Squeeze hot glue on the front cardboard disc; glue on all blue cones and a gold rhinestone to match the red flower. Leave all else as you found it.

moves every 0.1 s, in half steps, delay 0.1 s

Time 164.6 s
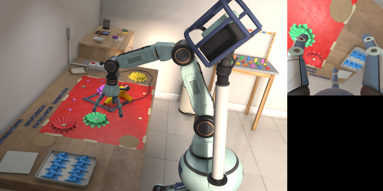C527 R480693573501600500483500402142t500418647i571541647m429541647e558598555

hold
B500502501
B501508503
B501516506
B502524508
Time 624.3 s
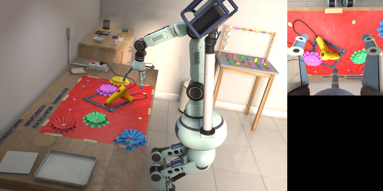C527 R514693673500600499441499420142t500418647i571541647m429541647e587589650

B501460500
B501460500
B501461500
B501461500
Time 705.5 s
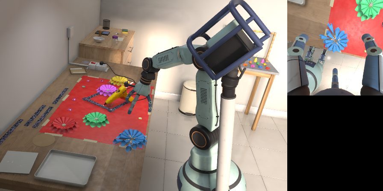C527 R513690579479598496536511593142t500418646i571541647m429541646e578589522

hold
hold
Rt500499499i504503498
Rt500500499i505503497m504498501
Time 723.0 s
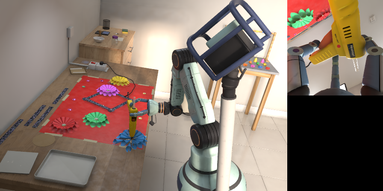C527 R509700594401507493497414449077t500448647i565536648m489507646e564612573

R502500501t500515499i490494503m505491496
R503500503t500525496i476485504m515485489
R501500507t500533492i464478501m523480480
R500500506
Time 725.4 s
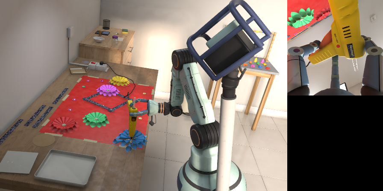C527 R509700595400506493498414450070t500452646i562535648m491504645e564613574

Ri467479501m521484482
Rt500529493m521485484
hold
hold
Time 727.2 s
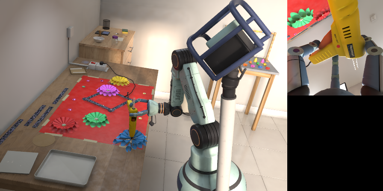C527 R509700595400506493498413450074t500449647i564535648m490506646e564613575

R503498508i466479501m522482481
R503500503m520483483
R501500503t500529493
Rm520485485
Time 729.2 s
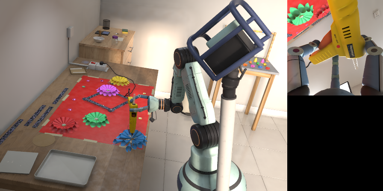C527 R508696603401510503489410459076t500448647i565536648m490507646e565609570

R477516655478556496500i494497501
R484504653482558502500
R489498657482562508500
R495496657477564515500
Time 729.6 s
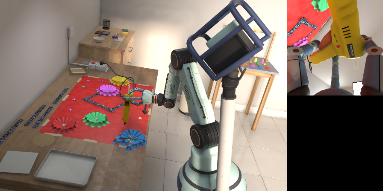C527 R503700638410515540476405481076t500448647i564536648m490507646e561613573

R499498659475566520500
R502506656469570529500
R499522644466570538500
R484560616466560538500
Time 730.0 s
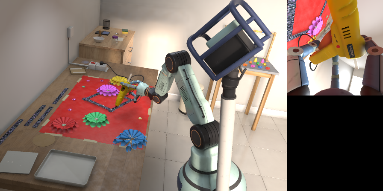C527 R504700673436513575491401510076t500448647i564536647m490507646e554622578

R469596589467546534500
R477602547481526520500
R495586513
R503558499499502502500
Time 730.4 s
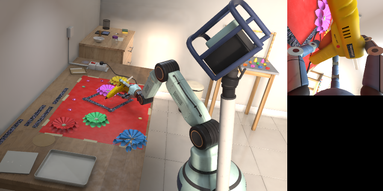C527 R500719689455517588515405527076t500448647i564536647m489507646e546639586

R501534498
R501520498
R500510500
hold
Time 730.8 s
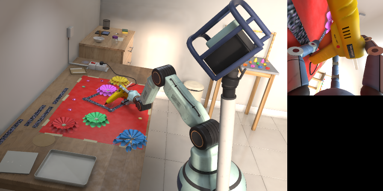C527 R501726689456517588516405526076t500448647i564536647m489507646e545643588

Ri496496502m502492497
hold
hold
Rt500492500i505503499m498501500
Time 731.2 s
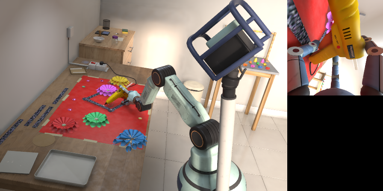C527 R501727689456517588516405527077t500448647i563537648m489507646e545643588

Ri506504498
Rt500491499i506503498m497501500
Rt500494499i506503497m497501499
R500502500t500501500i505503498
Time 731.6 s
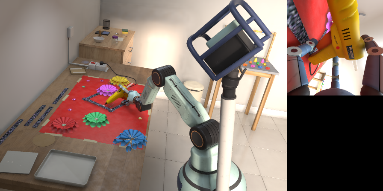C527 R501726689456517588516405527089t500439646i569540646m486509646e545643588

Rm497501500
Rt500504501i503502499m497501500
Rt500502500i503502498m497501500
Ri504502498m497502500
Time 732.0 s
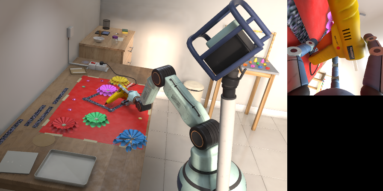C527 R501727689456517588516405527094t500441647i574543644m482510645e545643588

Rt500501500m496502501
Rm496502501
Rm496502501
R501500498i501501499m496502500
R503500493m496502500
R509498484m496502500
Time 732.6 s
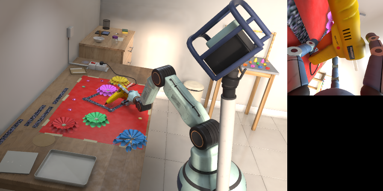C527 R501727689456517588516405527100t500442647i577545642m477513646e545643588

R517496468i501500500m496502500
R523494453i500500501
R529486443
R530480441i501500500
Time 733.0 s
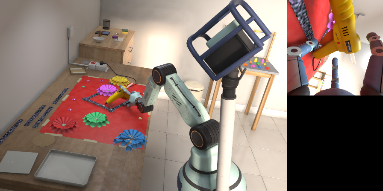C527 R505726680456517588516405527103t500442647i578546642m473515646e546637584

R520486461i502501499
hold
hold
hold
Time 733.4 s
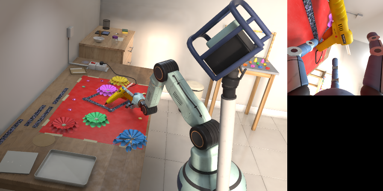C527 R508723674456517588516405527105t500442647i580546642m473516646e546634582

R462490487501494496500t500494500i483490505m477513501
R421478471505486493500t500481500i486492505m461523501
R389468454506480491500t500479501i494496504m462522501
R373462441506478491500t500484500i502501501m473516498
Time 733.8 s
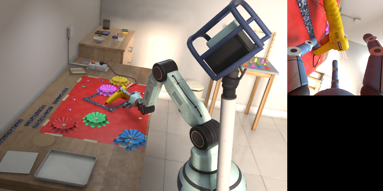C527 R497720670450517585511404525122t500431647i567539646m448530649e542632577

R367456430506476491500
R381454427499478493500t500496499
R436456438472494500500t500498499
R498466450442516509500
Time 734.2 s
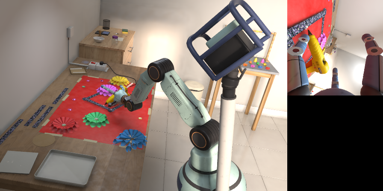C527 R470711655439521577502404528142t500419647i571541647m430541647e538624565

R547494448424532519500
R572520434416540521500
R577520408422534506500
R574506385434518489500
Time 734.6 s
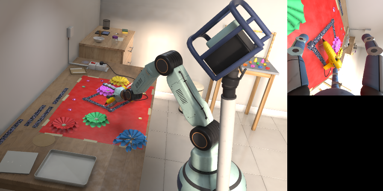C527 R481712641452555568525434571142t500418646i571541647m429541647e548608552

R571490371444504480500
R572484367448496475500
R579508372449494471500
R580542381449498471500
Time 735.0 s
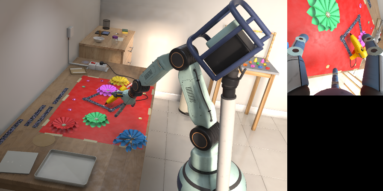C527 R497711612464584540520465591142t500418646i571541647m429541647e561596538

R567562385444512478500
R551564389442524488500
R534552410451526493500
R516532444467518496500
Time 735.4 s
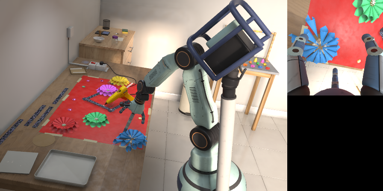C527 R511723585478597506529500596142t500418646i571541647m429541647e561596538

R506518474482510497500
hold
hold
R500500500
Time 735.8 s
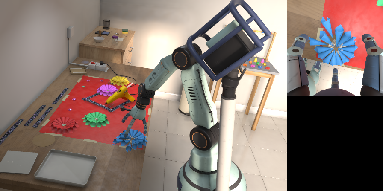C527 R512726580480598496535511593142t500418646i571541647m429541647e560597539

hold
hold
R458500486
R416498469502500501500
R400502460
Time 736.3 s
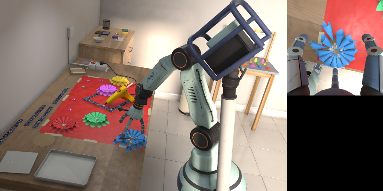C527 R503726577480598497535510593142t500418646i571541647m429541647e557599539

R402508461
R401510463
R403510463
R403512462
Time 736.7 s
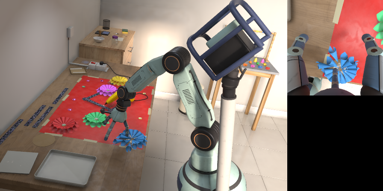C527 R481728568480598497535510593142t500418646i571541647m429541647e546604539

R411518464
R445522480
R487524499
R509518506
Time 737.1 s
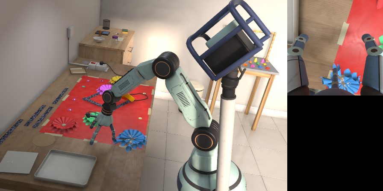C527 R469733564480598497535510593142t500418646i571541647m429541647e538610539

R512514507
R517508511
R524504516
R527500519
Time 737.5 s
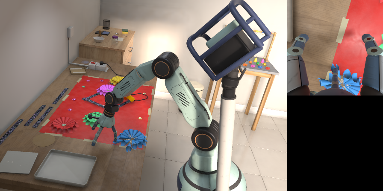C527 R473735566479598497535510593142t500418646i571541647m429541647e539610540

R529500520
R527500519
R525498519
R518500514
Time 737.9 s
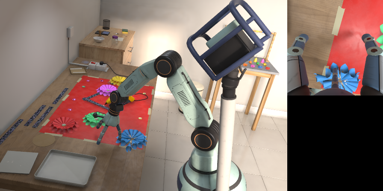C527 R479735570479598497535510593142t500418646i571541647m429541647e542608541

R510498508
R501486503
R499476491
R518476454
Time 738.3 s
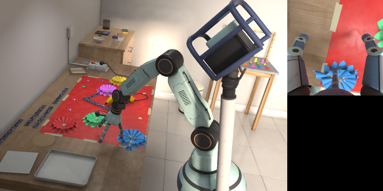C527 R480732571479598497535510593142t500418646i571541647m429541647e544607541

R543484418
R554494401
R554506407
R534516447
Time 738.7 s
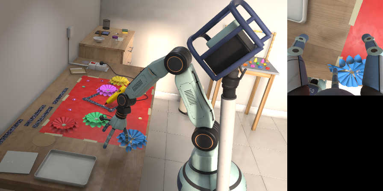C527 R490730552479598498535510593142t500418646i571541647m429541647e552600532

R511522489
R500520511
R499516513
R502508518
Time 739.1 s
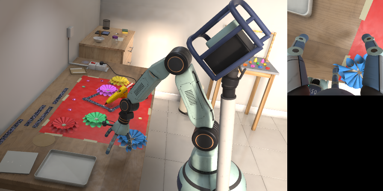C527 R492735551479598497535510593142t500418646i571541647m429541647e550601533

R501502524
R499500530
R498500532
R499500530
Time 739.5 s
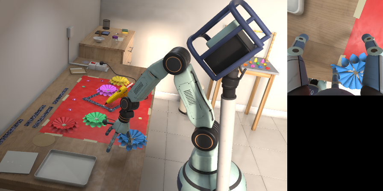C527 R492735557479598497535510593142t500418646i571541647m429541647e549602535

R500500526
R499500519
R500496511
R500486500
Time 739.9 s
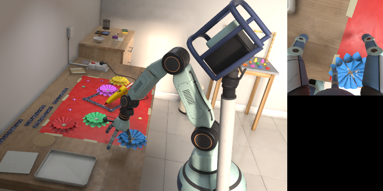C527 R492735562479598497535510593142t500418646i571541647m429541647e549603537

R499476493
R498482495
R499494497
hold
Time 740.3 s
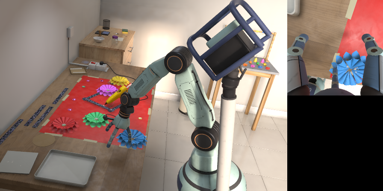C527 R491731561479598497535510593142t500418646i571541647m429541647e551601535

hold
R500492500
R505482504
R523474522
R544472541
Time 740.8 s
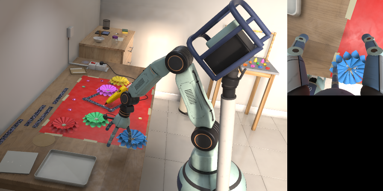C527 R492729562479598497535510593142t500418646i571541647m429541647e554599535

R559484558
R567498565498498499500
R565504565
R556504555
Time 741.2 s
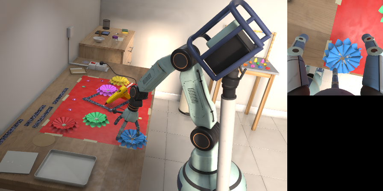C527 R505726574479598496534511593142t500418646i571541647m429541647e559597538

R539504537
R519502518
R506502507
hold
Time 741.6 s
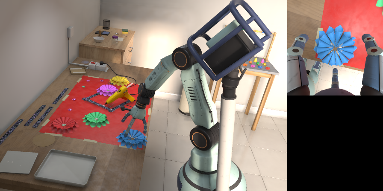C527 R512726581479598496534511593142t500418646i571541647m429541647e560597540

hold
hold
hold
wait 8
R501498507t500512500i490494500m510494500
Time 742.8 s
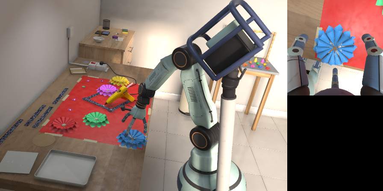C527 R512726581479598496534511593142t500418646i571541647m429541647e560597540

R504496521503496499500t500513500
R512496552504486495500t500512500i490494500m509495500
R518494585507474494500t500507500i491495499m508495499
R523496610507464492500t500505500i490495500m509495500
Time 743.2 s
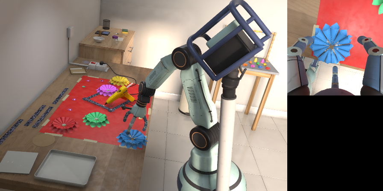C527 R514726589482598497527508596122t500432647i560535647m440535647e559599545

R527498621509456488500t500505500i490495500m509495500
R528502623511452487500t500505500i490494500m510494500
R526508624511450487500t500507500i490494500m509494500
R525526622510450487500t500508500i490494500m509495500
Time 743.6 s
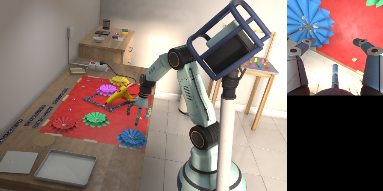C527 R520725616490599498494501600101t500438647i548528647m451529647e556607560

R523542610507456488500t500508500i490494498m510494500
R518550589504466491500t500508500i490494494m510494496
R513546563502476494500t500508500i490494490m510494492
R508532540503486497500t500508500i489493488m510494488
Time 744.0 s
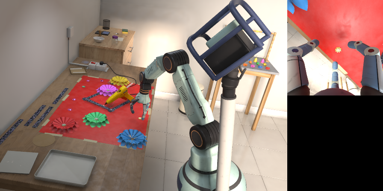C527 R526734637498600499464500593075t500448647i536521643m462521645e553620575

R503518519t500511495i490494491m510494489
R500506504503498499500t500512492i490494495m510495493
Rt500512489i492496499m510495497
Rt500512490i495497500
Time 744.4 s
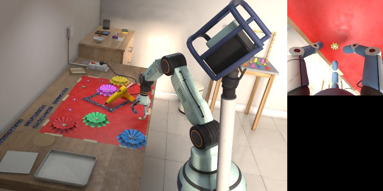C527 R526738641499600500460499591048t500461641i524514633m474515633e553622577

R500500500t500510493
Rt500508496i499499499
Rt500505499
Rt500505500
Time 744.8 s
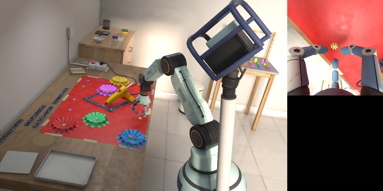C527 R526738641499600501460499591033t500473632i520511633m480512633e553622577

Rt500494502i497499498m503498498
Rt500502500i500501500m500500499
Ri500500501m499500500
hold
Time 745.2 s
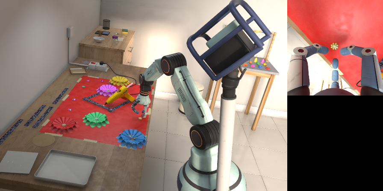C527 R526738641499600501460499592031t500473633i519511632m481511632e553622577

Rm499500501
hold
hold
R499506497
R499514497
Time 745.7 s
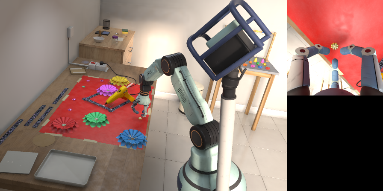C527 R526738641499600501460499592030t500477633i520511633m480511633e553622577

R498524495
R499530493
R498524495
R498514499
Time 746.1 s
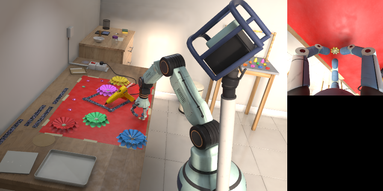C527 R526744640499600501460499592030t500477633i520511633m480511633e552624578

R500506500
hold
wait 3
R500502500
hold
